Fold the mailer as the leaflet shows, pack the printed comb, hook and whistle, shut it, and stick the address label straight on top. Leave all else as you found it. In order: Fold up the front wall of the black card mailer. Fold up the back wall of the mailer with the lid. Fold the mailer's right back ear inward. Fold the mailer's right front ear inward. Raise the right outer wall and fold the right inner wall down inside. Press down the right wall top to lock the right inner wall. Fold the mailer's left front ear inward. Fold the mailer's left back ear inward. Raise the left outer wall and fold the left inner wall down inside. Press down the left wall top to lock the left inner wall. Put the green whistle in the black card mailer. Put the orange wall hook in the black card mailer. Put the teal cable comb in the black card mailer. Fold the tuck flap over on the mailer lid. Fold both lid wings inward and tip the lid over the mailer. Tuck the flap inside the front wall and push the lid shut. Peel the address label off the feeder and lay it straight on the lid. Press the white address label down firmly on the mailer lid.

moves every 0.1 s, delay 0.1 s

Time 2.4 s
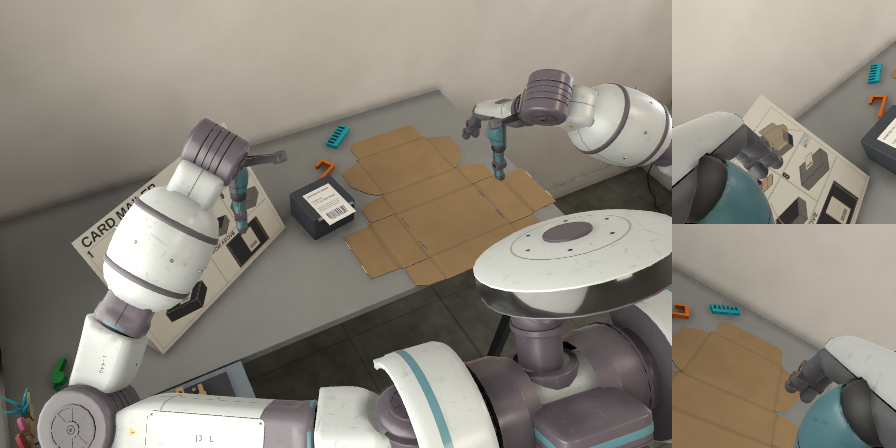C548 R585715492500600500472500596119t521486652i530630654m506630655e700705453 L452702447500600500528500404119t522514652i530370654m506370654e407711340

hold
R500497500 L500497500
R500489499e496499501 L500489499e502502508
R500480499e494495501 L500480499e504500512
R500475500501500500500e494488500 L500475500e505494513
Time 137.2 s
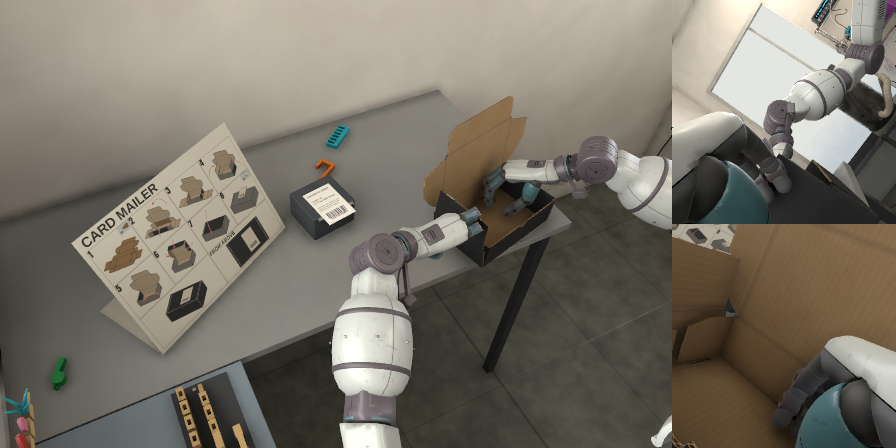C548 R604762494469595498417474549024t521536653i530580654m506580654e743746438 L569740453543572554426563475053t522479653i530406655m505406654e517744313

L508503538484493484500
L515508538481496493500e501488540
L523511530479498504500m501500500
L522514521481498514500i500498500
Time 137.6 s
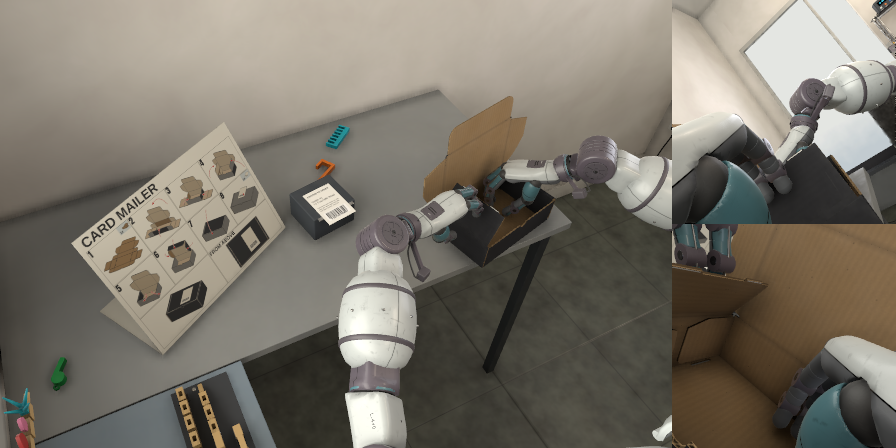C548 R604762494469595498417474549024t521536653i530580654m506580654e743746438 L576742466548580536435560453052t522479653i530407654m505405654e519740329

L515517514483499520500t500499500i500498500m500501500
Rm500500501 L508514509486501520500
L504511507488503517500i500502500m500501500
L502512506489503516500t500498500i500501500m500500501
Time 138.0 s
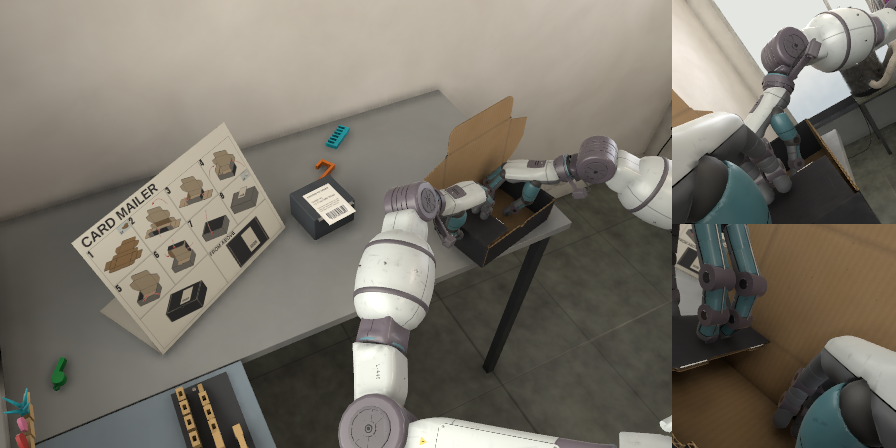C548 R604762494469595498417474549024t521536653i530580654m506581655e743746438 L580749469524596518422529444052t522478653i530406654m506407654e517729342

L501514505489503515500t500492499i500505499m500502500e502480525
L500517503492502511500t501482497i500511498m500505499e502486517
Rm500500499 L499518501495501506500t501482497i500512498m500506499
L497518499500500500500t500490498i500506499m500503499
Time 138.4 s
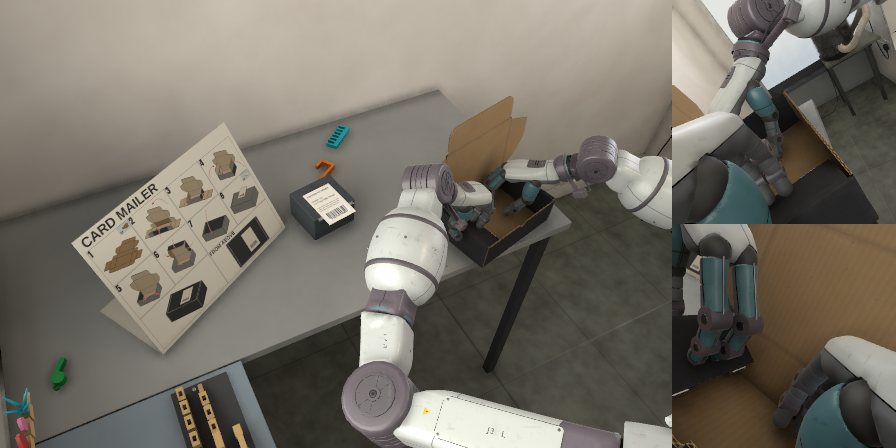C548 R604762494469595498417474549024t522536653i530580654m506580655e743746438 L579755469508600506417510444036t522469652i530413653m506411653e519723349

L496517498503500496500t500489498i500507499m500504499
L495515497499497500500t500489499i500506500m500504500
L494511497494495506500t501490499i500507500m500504500
L496506498495496506500t501491499i500508499m500505500
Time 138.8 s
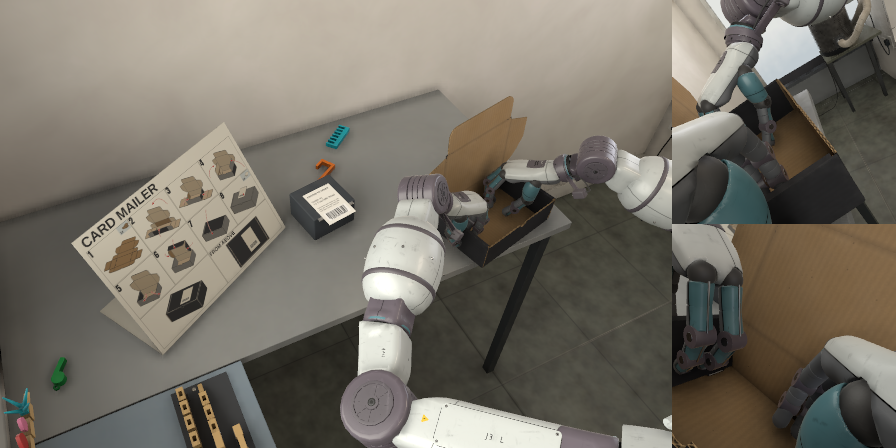C548 R604762494469595498417474549024t521536653i530580654m506580654e743746438 L577759467506600504420507441022t522460651i530418653m506416653e518724347

L497504499499498502500t501492498i499511497m500506499
Rm500501501 L496504499501500499500t501490498i499513497m500507499
L496504499501500498500t501489497i500514497m500507499
L496504499501500498500t501489497i500514497
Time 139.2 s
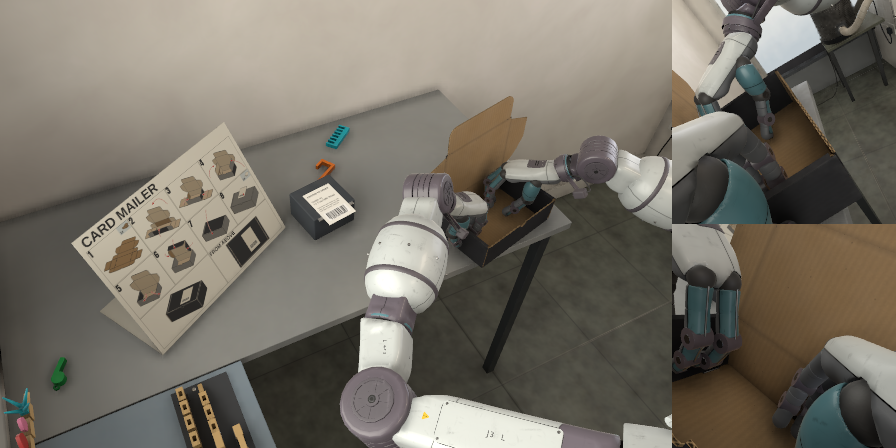C548 R604762495469595498417474549024t522537653i530580654m506581655e743746438 L577759467505600505420507440019t522457651i530419654m506418654e518724346

Rt497489501 L496504499501500498500t502488496i500515496m500507498
Rm500499500 L496504499501500498500t502487496i499516495m501508497
L495504499502500497500
Rt497488502 L494502498505500493500t502486496i500517495
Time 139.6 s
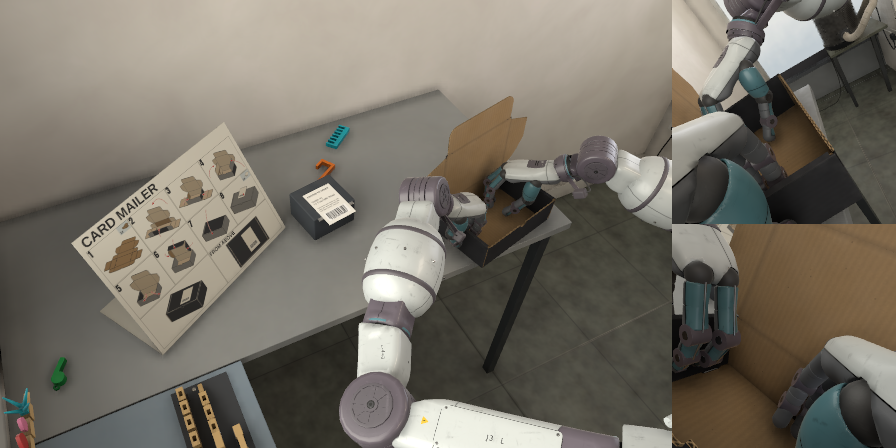C548 R604762495469595498417474549024t522536652i530580654m506580655e743747438 L577759467509599507421511440018t522457651i529419654m506418654e517725344

L493501497509500487500t502486495i500518494m500509497
L492500497512500484500t502486495i500519494
L493499497512500485500t502484494i499521493m500512496
Rt497489502 L495498498508499490500t502484495i499521493e500512482
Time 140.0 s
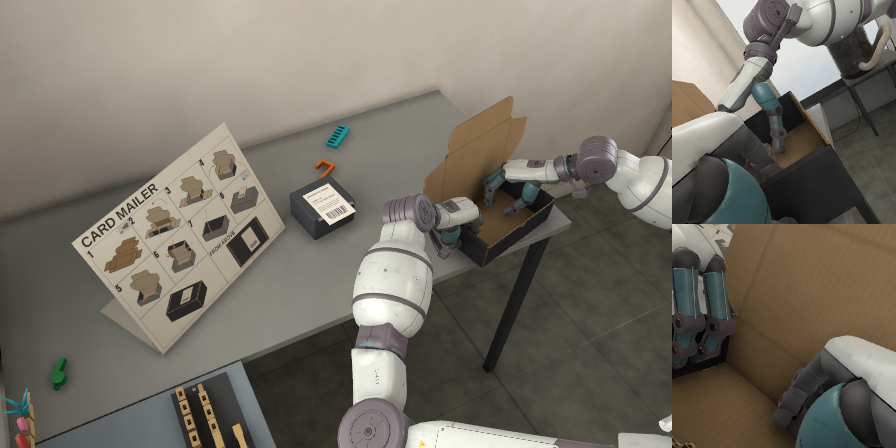C548 R604762495469595498417474549024t522536653i530580654m506580655e743746438 L576759466528594520425534444012t522454650i530422654m506421653e517734335

Rm500501499 L497497500503499497500t502483494m500510496
L500497502496500506500t503482494i500518494m500509497
Rt497490502 L502498504489501513500t503481493i500516494
L503498505486500517500i500516494
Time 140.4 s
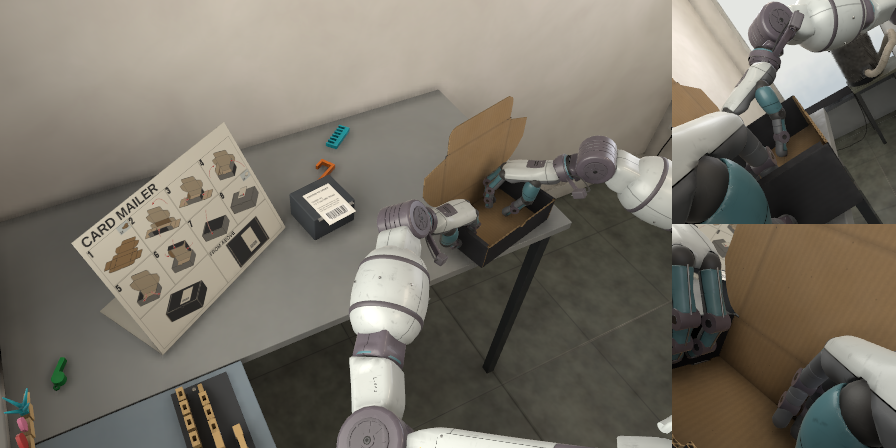C548 R604762494469595498417474549023t521536653i530580654m506579654e743746438 L576759466521596516423526442004t522452650i529428653m506427652e517730338

L503500504486500517500t503479492i500517494m501507498
L502501503491500511500t503478492
Rm500501501 Lt503477491
Lt503475490i499516494m500507498
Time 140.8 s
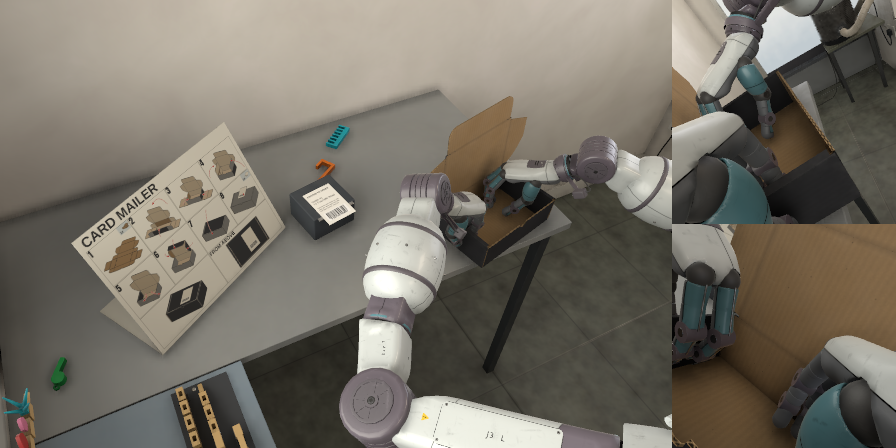C548 R604762494469595498417474549023t522537653i530580654m506580654e743746438 L576759467504600503421505440004t522453651i530429653m506428652e517724346

hold
Rm499501500 L499502501
R500511501
R500507501
R500503501t497489502
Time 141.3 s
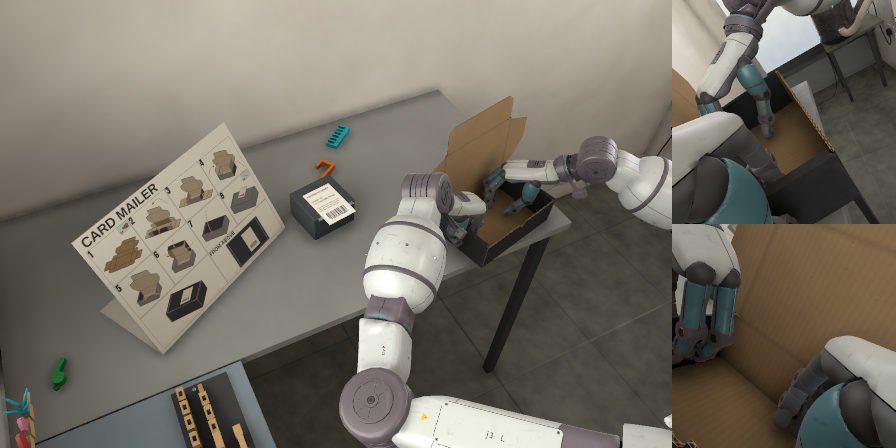C548 R604762494469595498417474549024t521537653i530580654m505581654e743746438 L576759467505600503420506440004t522453651i529429653m506429653e517724346

R500502501
Rm500501500 L499502501500500501500
hold
hold
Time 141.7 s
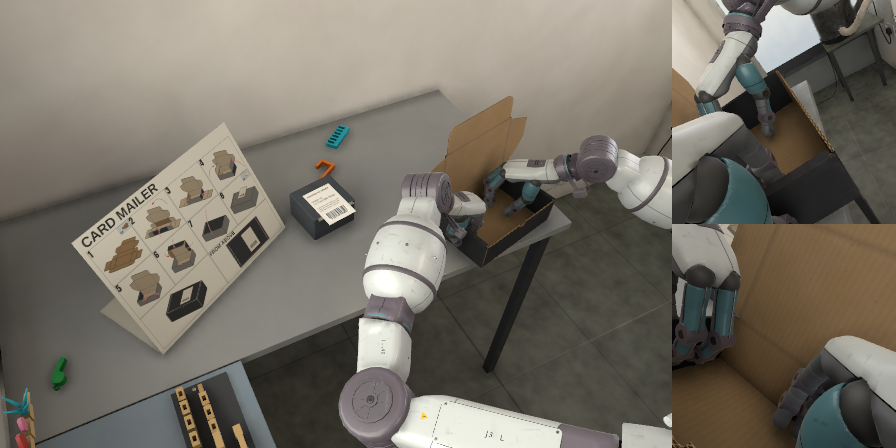C548 R604761494469595498417474549027t520533654i530580654m505580654e743746438 L576759467504600504420505440004t522453651i529429653m506429653e517723346

R499504508500503500500t498493501m501501501 L496502510500503500500
R497504515500506500500 L492502520500505500500e508497520
R496504518500507500500t499494500 L490502525499506500500e511497525
R496504518500506500500t499496500 L489502525499506500500e512496526
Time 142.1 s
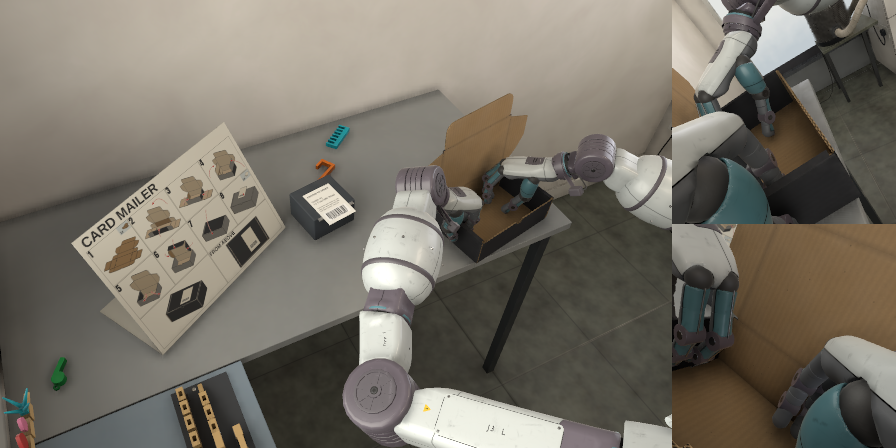C548 R603761499468595500421473555028t520532654i530580654m506581655e741747439 L573759473505600503417506445004t522453651i529430653m506429653e520723353

R496504518500506499500t499497500 L489502525500506500500e513496526
R495504518500507499500 L490502525500506500500e514496526
R495504518500507500500t499498500 L490502525500506501500e515495527
R495503518500506500500t500499500m499500499 L490503525500506501500e516494527
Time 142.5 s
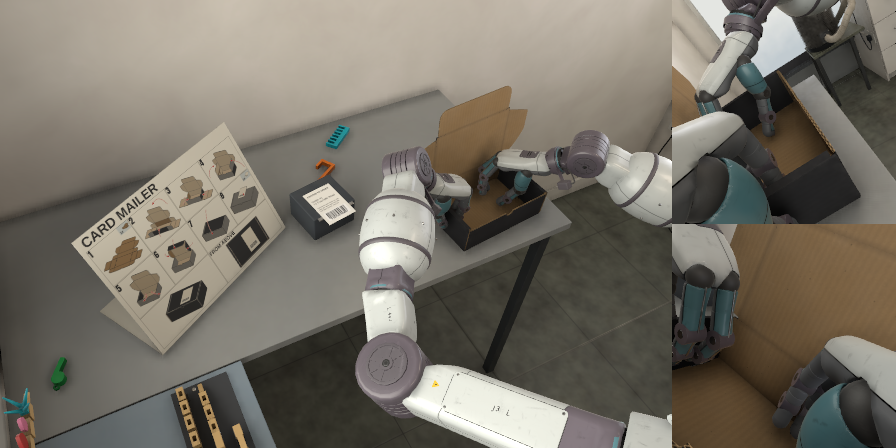C548 R601761506469595503426474562028t520532654i530580654m506581655e737746440 L569759483505600502412506453003t522453651i529430653m506429653e526721364

R496503519500506500500t500500501 L490503525500506501500m500508496e517493528
R495503518500507500500t500501500 L490503525500506500500e518492529
R495503518500507500500 L490503525500506500500
R495503517500506500500 L490503524500506501500
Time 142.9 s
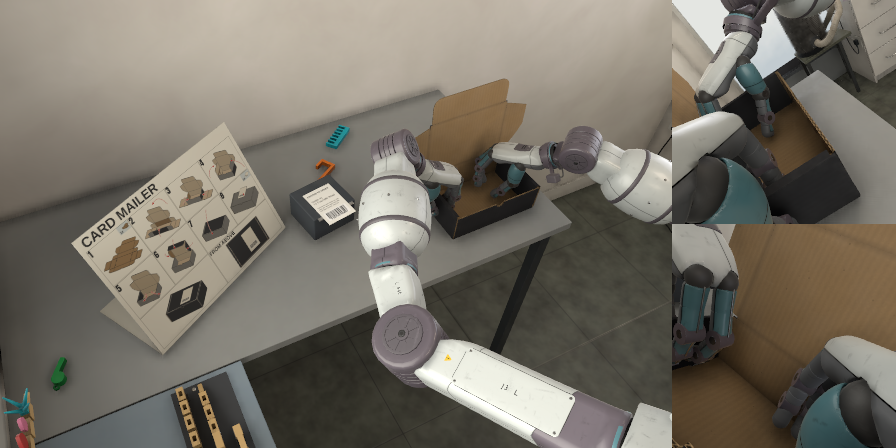C548 R599762513470595505432474569026t521534654i530580654m505580654e732746441 L565759493506600502408506461003t522453651i529430653m505429652e534717376

R497502512501504500500t500501500 L494503515500504501500
R499502505 L498503506
Rt500501500
hold
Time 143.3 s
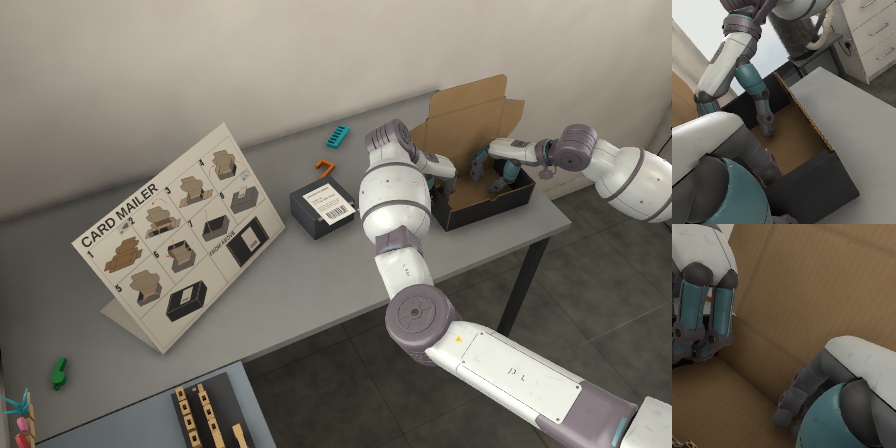C548 R599762516470595507434474571025t521535653i530580654m505580654e730746441 L564759497505600502407506465003t522453651i529430653m505429652e538715381

Lt502481493i500512495m501506498
Lt501494498i500504498m500502499
Lt500501500i500499500m500499500
hold
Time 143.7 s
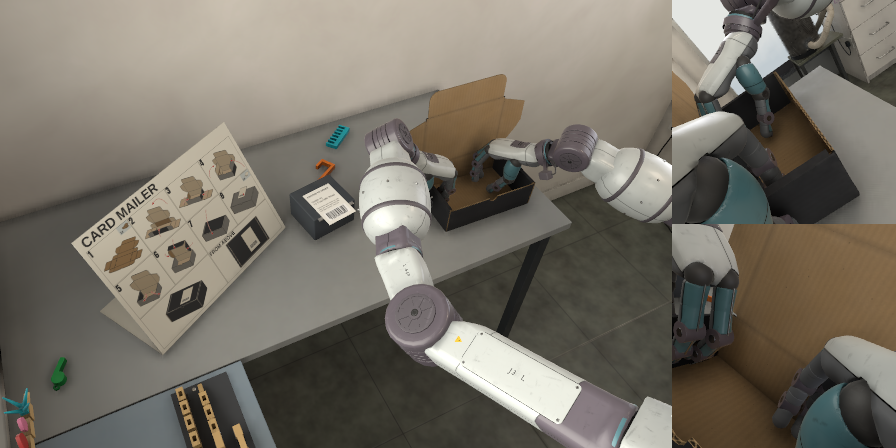C548 R599762516470595507434474571024t521536653i530580654m505580654e730746441 L564759497505600502407505465006t522455652i529429653m505429652e538715381

Li500499500m500499500
Lt500500499m500499500
Lt500501500i500499500m500498500
Li500499500
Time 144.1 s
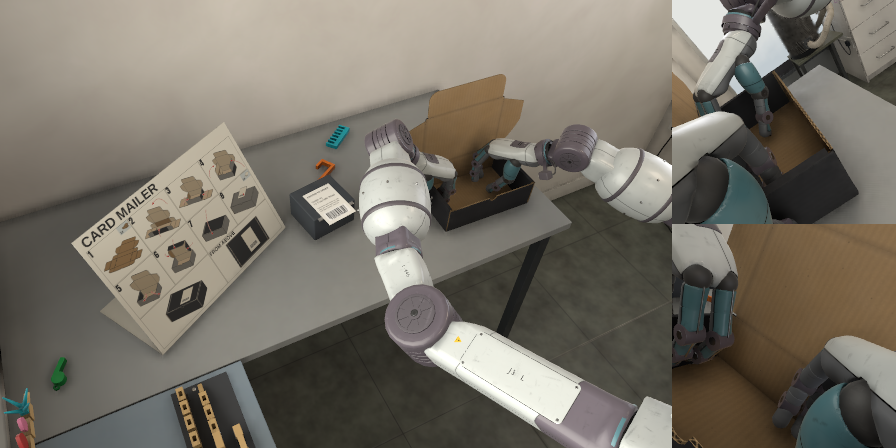C548 R599762516470595507434474571024t521536653i530580654m505580654e730746441 L564759497505600502407505464010t521457652i529427653m505426652e538716381

hold
Rt501499500 Lm500501500
Li500501500
hold
Rt500498500
L500499500i500501500
L501499499
Rt500498501 Lt500499499
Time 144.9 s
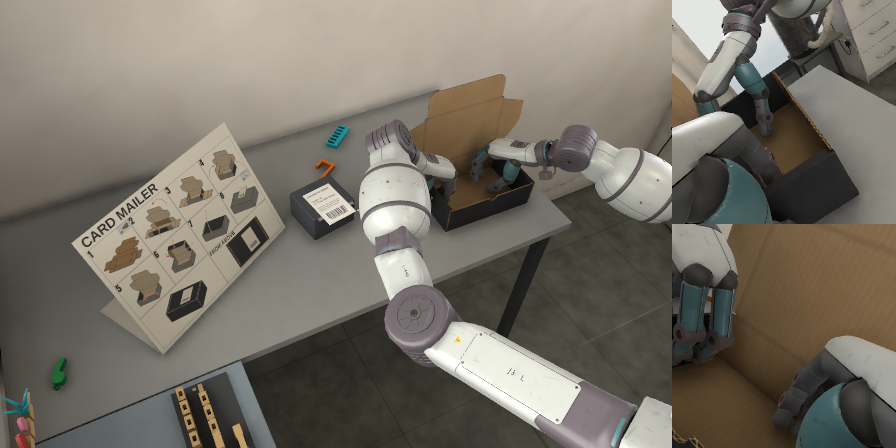C548 R599762516470595507434474571024t522536653i530580654m505580654e730746441 L564759497505600502407505464009t521457652i529427653m506427652e538716380

L500500500
Rt500498501
Lt501499500
L501494500500500501500t501500500i500499500m500499500
L501481501500499502500
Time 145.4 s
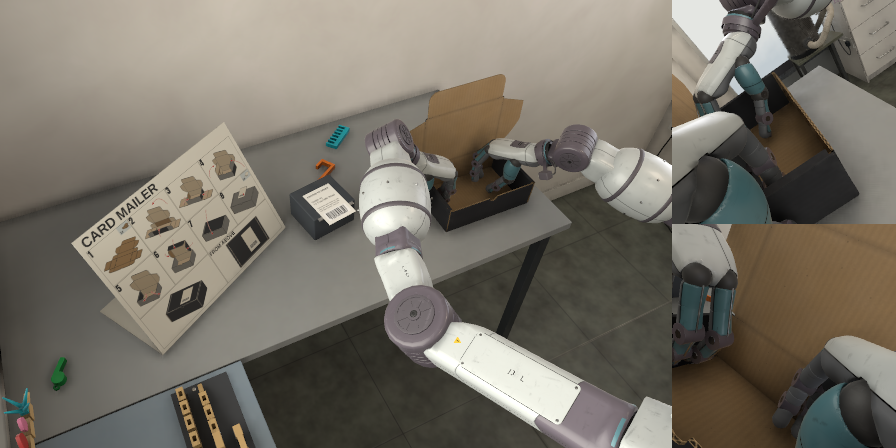C548 R599762516470595507434474571024t522536653i530580654m505580654e730746441 L564759497505600502407505464009t522457651i529427653m506427652e538715380

L501469502499499503500
Rt500497500 L500465501
R500499501 L498469498499500502500t500499500e496481501
R500495501 L491474495e493483498
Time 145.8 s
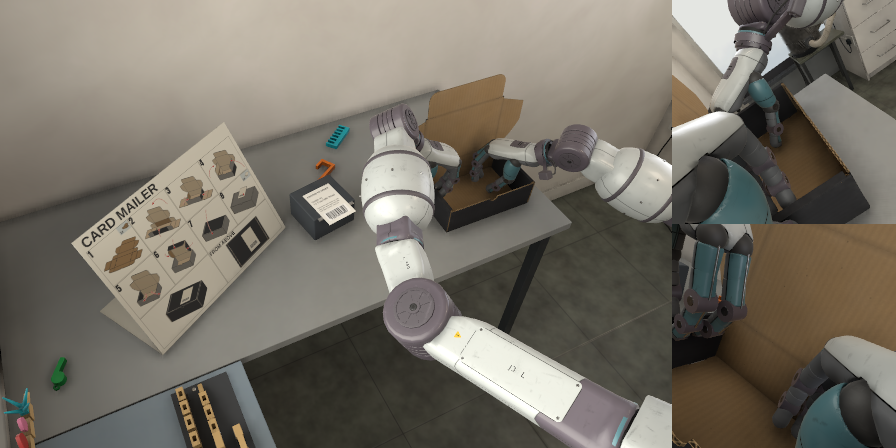C548 R599762516470595507434474571024t522536653i530580654m505580654e730746441 L564746497502600501407502463011t522457651i529426653m505426652e537708381

R500490500 L488483494499500501500t499503501i500498501m500498501
R500488500t500501500 L492498496t499504501i500497501m500497501
R501482500t500502500 L498508499t499504502i501497501m500497502
R504472499e503486508 L500514501t500503501i501498500m500498501
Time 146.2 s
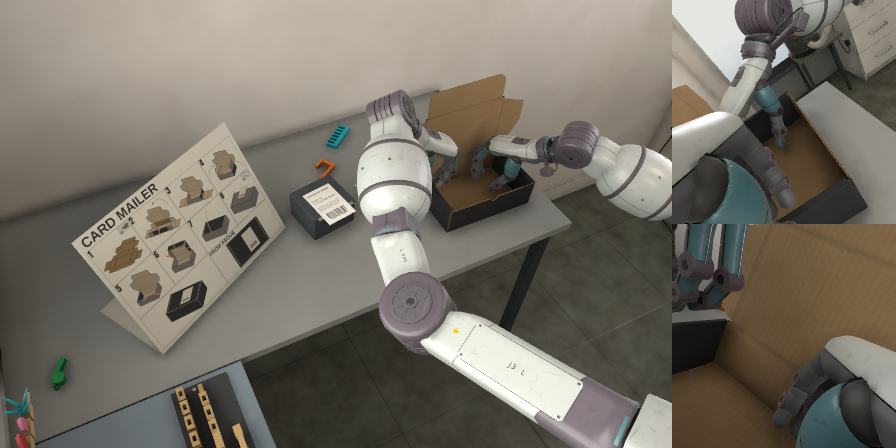C548 R599758516470595507434474571026t521534653i530580654m505581654e730744442 L561741495500600500407500463015t522460652i529424654m505424653e535707380

R508463498e507482509 L500514501m500498501
R512460497499499500500 L500513500t500501500i500499500
R517463497 L499514499
R523468498 L499519499i500498501m500497502
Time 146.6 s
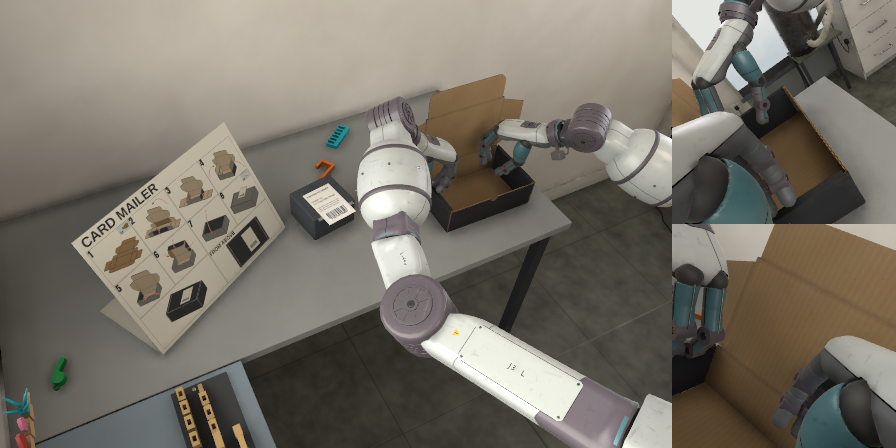C548 R603742515470595507434474570025t522536653i530580654m505581654e734737445 L561745496501600501407501464017t522462653i530423654m506424653e536708380

R521477499 L499522500m500496503
R511490501 L500521500m500494504
R501500502 L500520501i500495502m500493505
Li500493502m500491506
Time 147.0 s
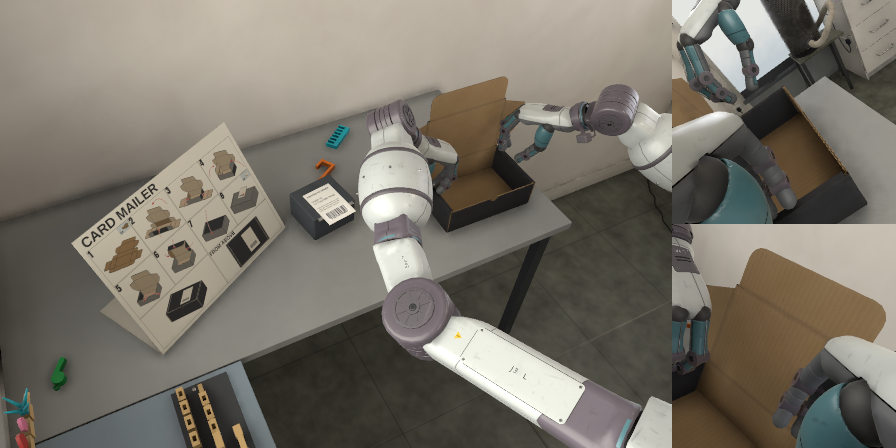C548 R610734514469595507434474570025t522536653i530580654m505581654e739735446 L562746496501600502407502463015t522462653i530427653m506427651e536709380

R498502503 Lm500490506
Lm500487508
Li500501500
Li500502499m500484509
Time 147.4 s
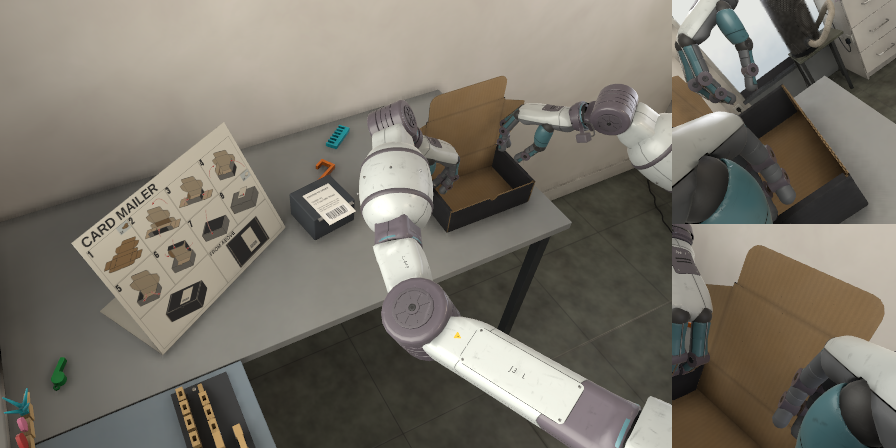C548 R610734514470595506434474570025t522536653i530580654m505581654e739735446 L562746496501600502407502464017t521462653i530419655m506429649e536709380

Lm499482509
Lm499481510
Lm499480510
R498503504 Lm499480510
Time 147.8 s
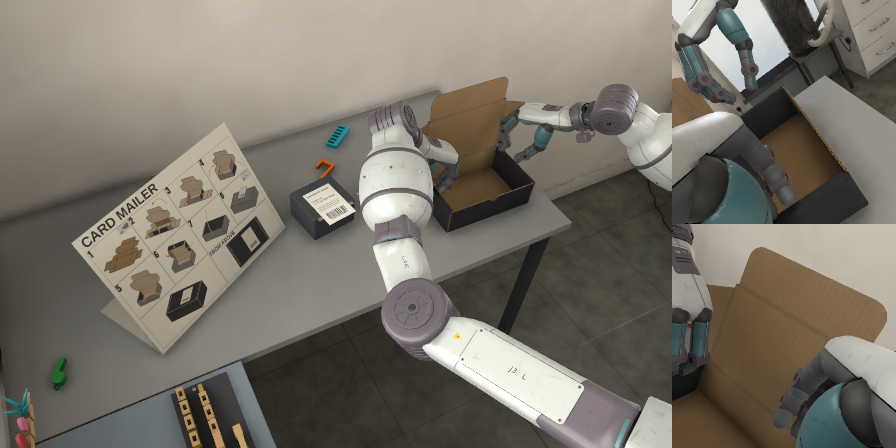C548 R610734514470595506434474570025t522536653i530580654m505581654e738735446 L562746496501600502407502464017t522462653i530422654m506427650e536709380

R497504505 Lm499478511
R497504504 Lm499477511
Lm498477511
Lm498477510
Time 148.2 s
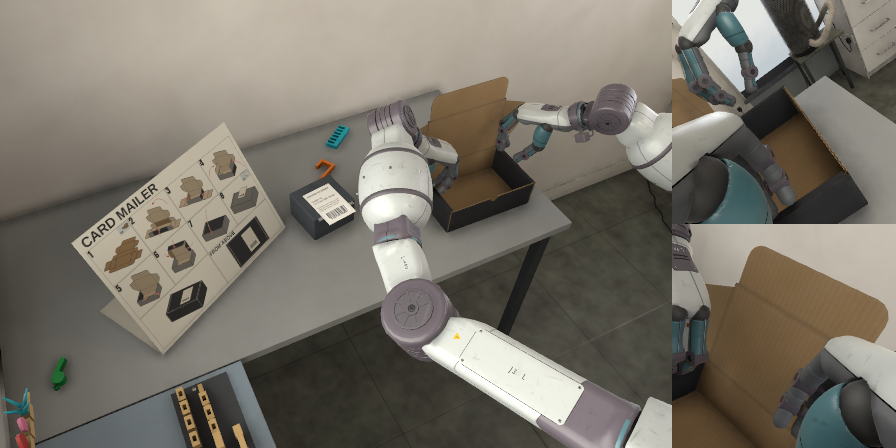C548 R609734514470595506434474570025t522536653i530580654m505581654e738735446 L562745496501600503407502463018t522462653i530422654m506426652e535709380

Lm498477510
R504502504500501500500 L499520501
R524497507500507499500 L499515501m498476509
R545492510499512498500 L499509501
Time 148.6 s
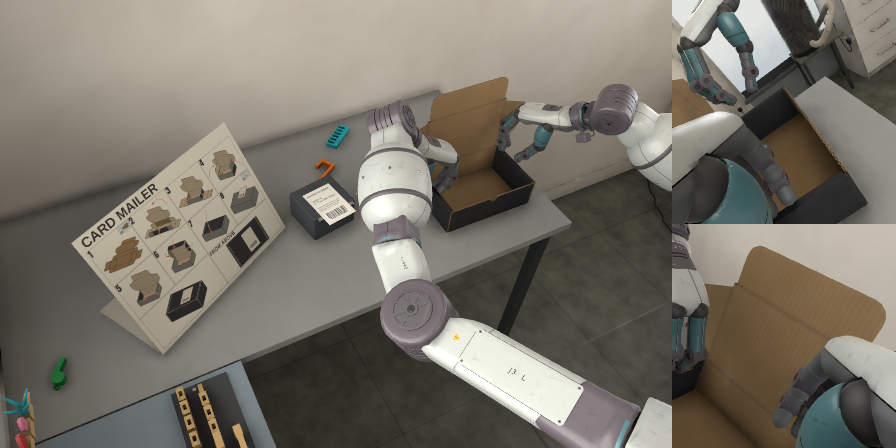C548 R613733515470595508436474573025t522536653i530580654m505581654e741735445 L561745495501600502407502463019t522462653i530422654m506424653e535709380

R556490510499514497500e539491495 L500504501m499476508
R557491508499515497500e539489494 L501498502
R558491505499515497500 L501485502m500504498
R558490501499515497500 L496470496500498501500t500502500i500498500m501515494
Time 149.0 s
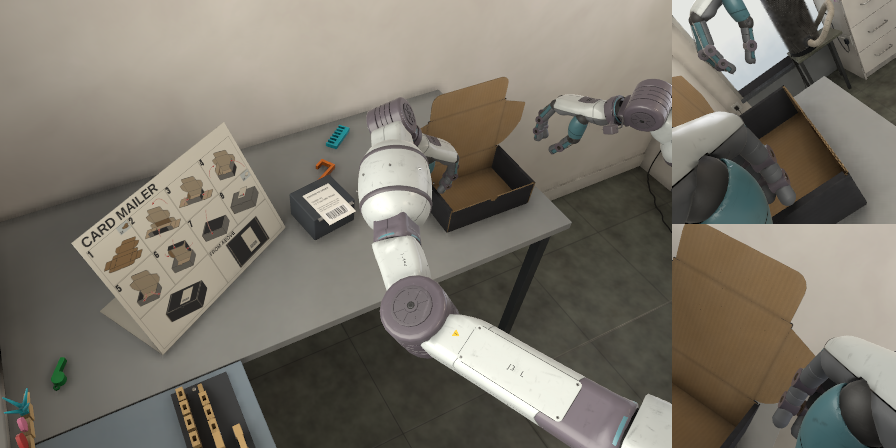C548 R638729518476596513453477585025t522536653i530580654m505581654e758731442 L562743496500600500407500464029t521462653i530422654m505404661e536707381

R558491499499515497500 L480467480501490501500t500506500i500495500m501512494e475489475
R558492499499515497500 L463470466502482501500t500509500i500492500m501501496e459493451
R557493499499514496500 L452479458503478501500e455497438
R557493499499514496500 L450488456503477502500m500498500e460501436
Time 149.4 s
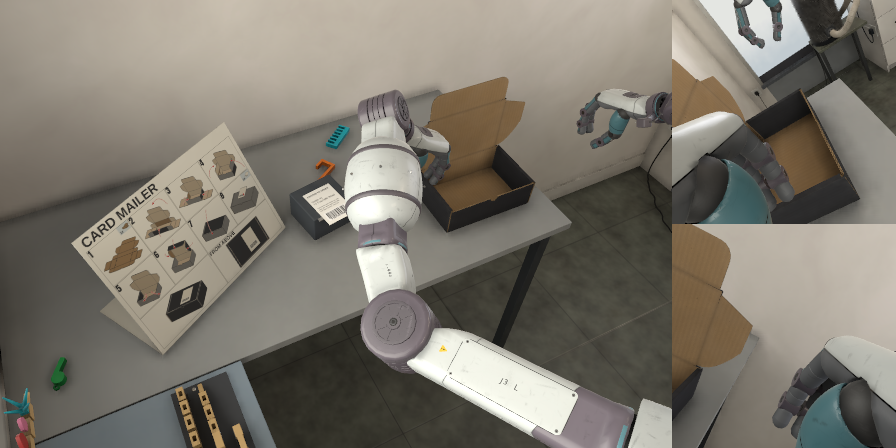C548 R660726518481597516469479593025t522536653i530580654m505581654e770729438 L551731487498600502415500447034t521469653i530415654m506414654e526704371

R559494500499515496500 L450496457502476502500e466502435
R559494501499515496500 L451500458502476502500e471499436
R559494500499515497500 L450501458502477502500e476497437
R558493500499515497500 L449502457502477502500e480495439
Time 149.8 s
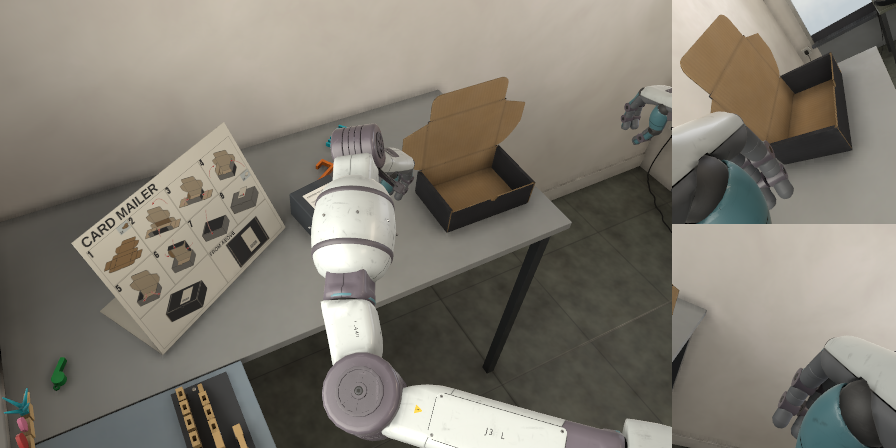C548 R688723517490598518491481598025t522536653i530580654m505581654e788721429 L526730467493600505442500419038t521471653i530413654m506413655e508704337

R558493500499515496500 L449502457501476502500
R558493500499515496500 L450502458501476503500
R559493500499515496500e528479481 L450502459501476504500
R559494500499515497500e528477480 L450503458500477504500
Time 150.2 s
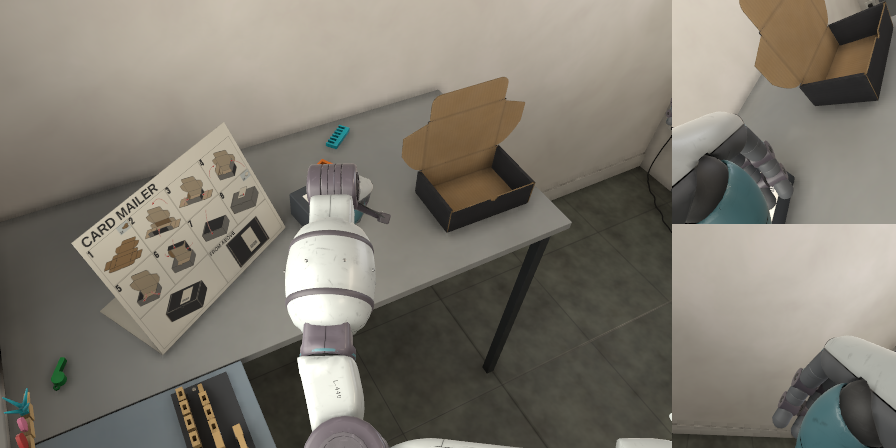C548 R713720517498598519512482598025t522536653i530580654m505581654e801714420 L504731449488599503474500403038t521471653i530413654m506413655e502701313

R559493501499515497500e525478481 L449502458500477503500
R553494500499513497500e520482483 L450504458500476503500
R531496500499508498500e512487490 L449502459500476504500
R510499500e502497498 L450502459499476504500
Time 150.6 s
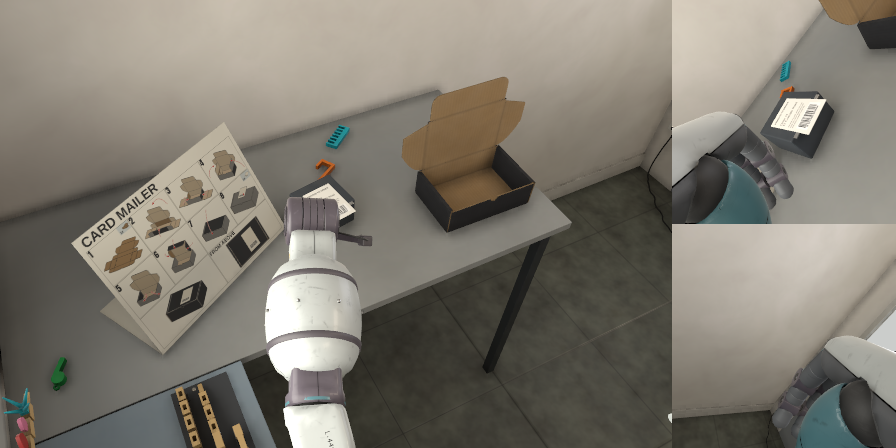C548 R734717516504598518528482594025t522536653i530580654m505581654e810705413 L482731432483599499509500400038t521471653i530413654m506413655e501696295

Re498501502 L449503459498476504500
L449503460498476504500
R500501501 L449503459498476504500
L454501463499479504500
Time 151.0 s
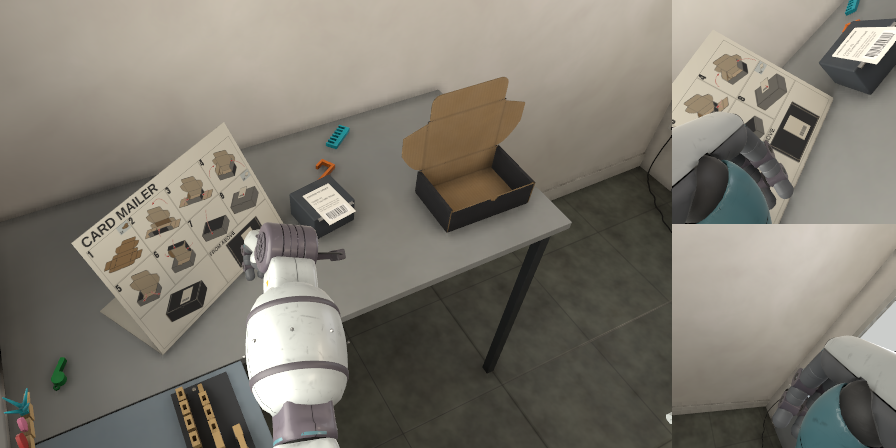C548 R734717516504598517529482594025t522536653i530580654m505581654e810706413 L459733414480598490544500410038t521471653i530413654m506413655e501693284

R500500500 L472500478499487502500
L491501493
hold
hold
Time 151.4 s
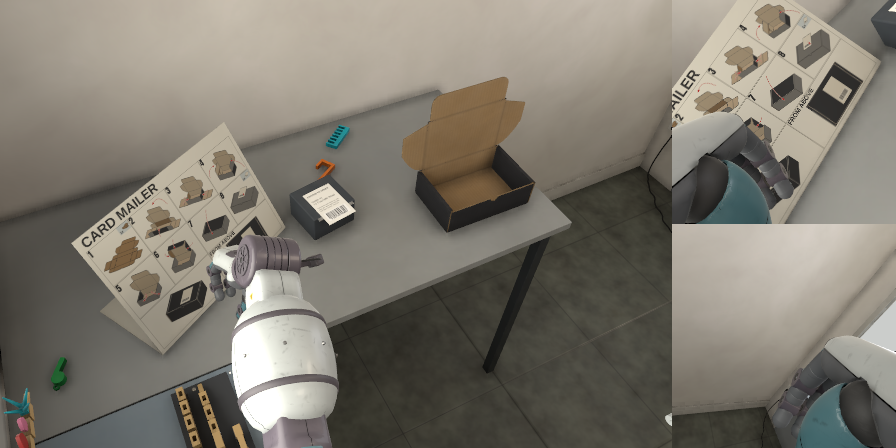C548 R734717516505598517529482594025t522536653i530580654m505581654e810706413 L452733409480597487554500416038t521471653i530413654m506413655e501693282

hold
hold
R500499499
R501498498
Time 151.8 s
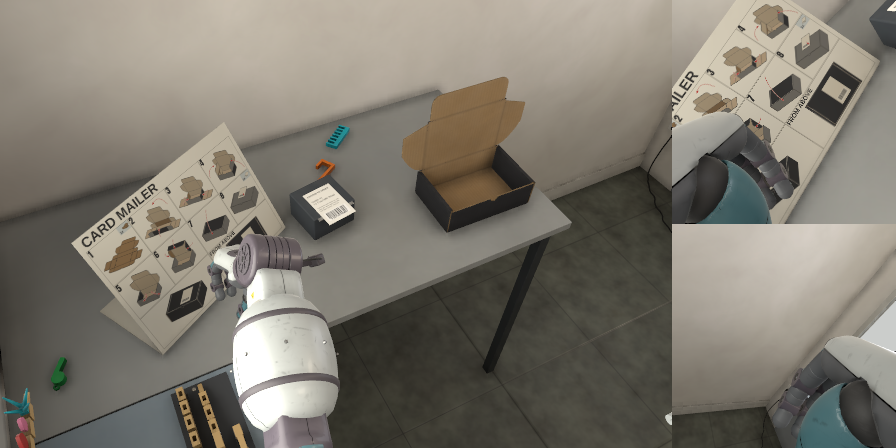C548 R734717516505598517529482594025t522536653i530580654m505581654e810706413 L452733409480597487554500416038t521471653i530413654m506413655e501693282

R502498498
hold
hold
hold
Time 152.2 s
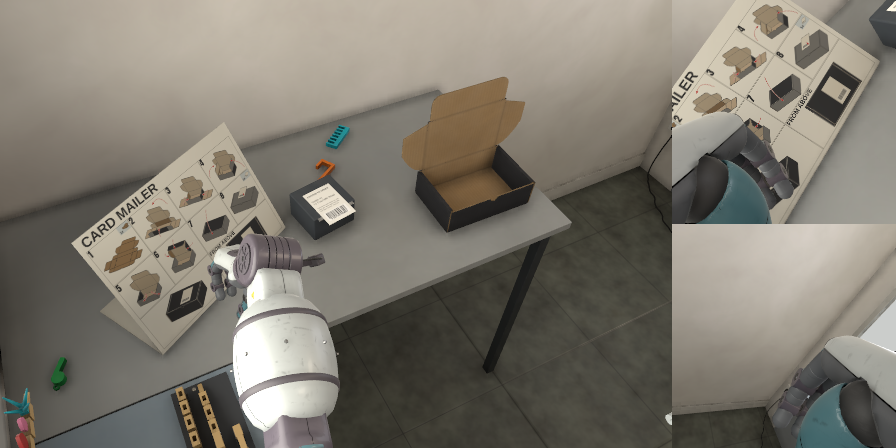C548 R735716516504598517529482594025t522536653i530580654m505581654e810705412 L452733409480597487554500416038t521471653i530413654m506413655e501693282

hold
B506498505
B516495514
R499502502 B529491524
L499503504500500500500 B540488533
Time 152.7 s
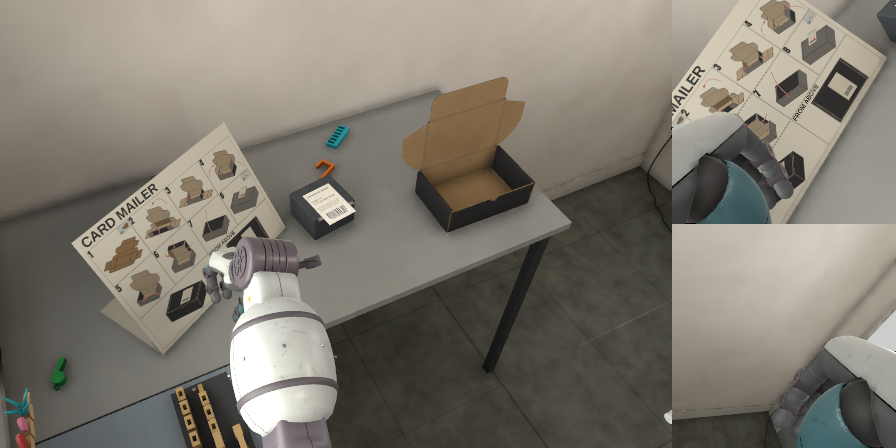C548 R726715523504598518525482595025t522536653i530580654m505581654e806705423 L448732406480597487557500418038t521471653i530413654m506413655e502693282

B550486540
B556485546
B561484550
B563483553
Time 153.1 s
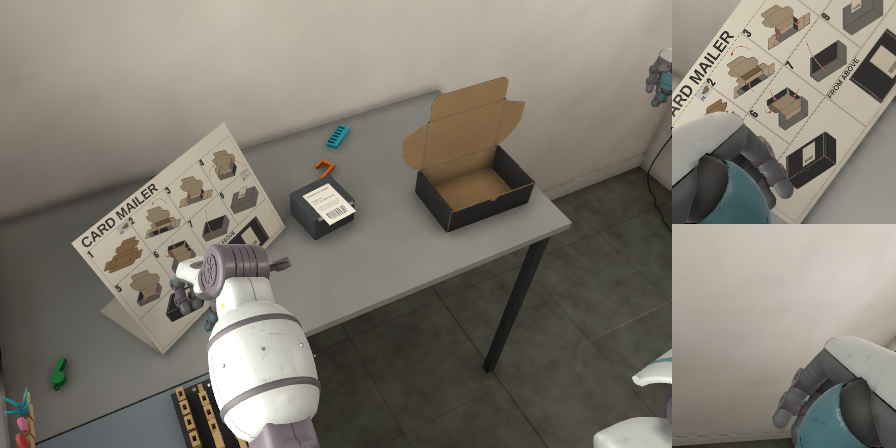C548 R693716552501598518512482598025t522536653i530580654m505581654e784705463 L432732399482597484567500426038t521471653i530413654m506413655e502693282

B563483553
B561484551
B556485546
B548487540
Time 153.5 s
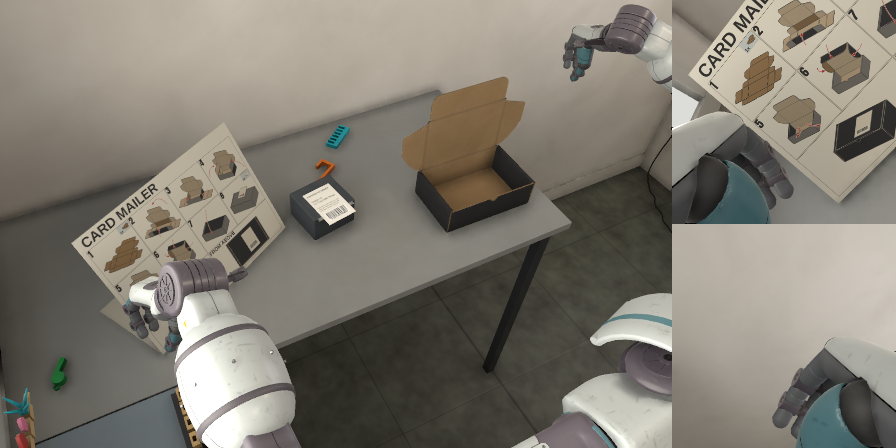C548 R650717579499599517497483598025t522536653i530580654m505581654e754705504 L415733389485597481577500437038t521471653i530413654m506413655e502693283

B539489533
B529491525
B517494515
hold
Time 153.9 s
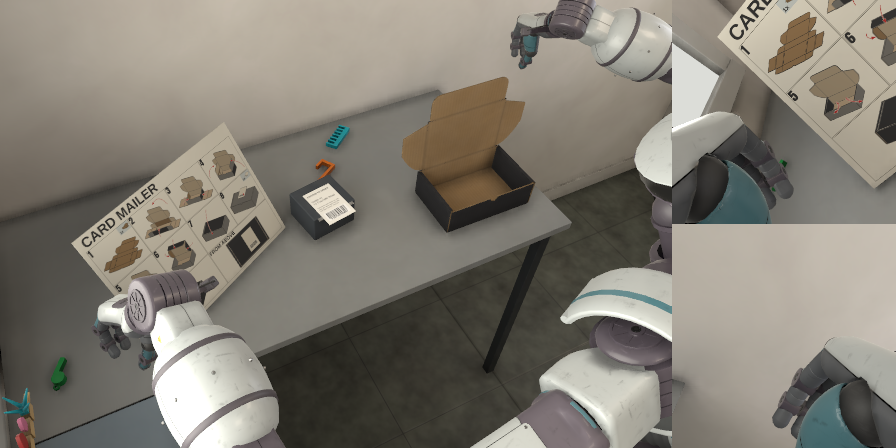C548 R626717590498599517490483598025t522536653i530580654m505581654e736705523 L407733382486597480582500443038t521471653i530413654m506413655e502693283

hold
hold
hold
hold
